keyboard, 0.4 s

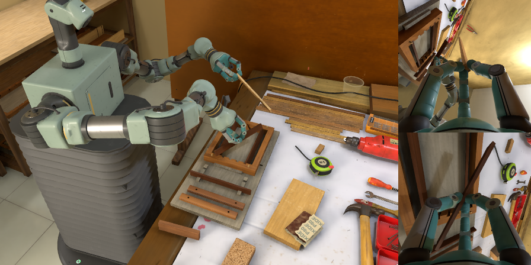R 140 809 918, 58 81 3, 55 -37 -75, 3, tips 0 -12 147, 6 5 145, -7 5 145. L 147 722 1200, 57 11 -81, 77 -44 47, 3, tips 0 13 147, 6 -5 145, -5 -5 145. Base. Camera 911, 0 65 76, 100 1 0

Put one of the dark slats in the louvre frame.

R> d16 w29 k5 q15 l1 x3 thumb 0 1 -1 index 1 0 0 middle -1 0 0 L> x2
